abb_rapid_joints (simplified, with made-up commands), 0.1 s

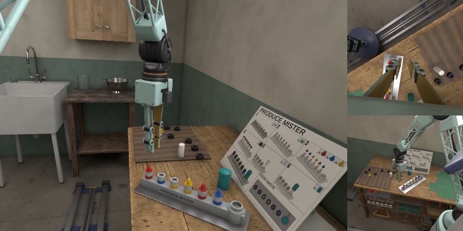R joints -19 30 119 0 31 -87, 636 205 995, -1 -1 -100, 96 27 -1, 28. Torso joints 148. Base. Camera 114 -346 1374, 71 62 -33, 67 -74 6
MoveAbsJ [-18.8,30.1,119.4,-0.5,31.0,-86.6], v10, fine, tool0;
g_MoveTo 28.3;
Set_torso [148.3];
Set_base [0.0,0.0,0.0];

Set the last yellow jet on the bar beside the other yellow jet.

MoveAbsJ [-20.3,33.1,113.1,-0.1,33.9,-85.4], v300, fine, tool0;
Set_base [-0.1,0.0,0.0];
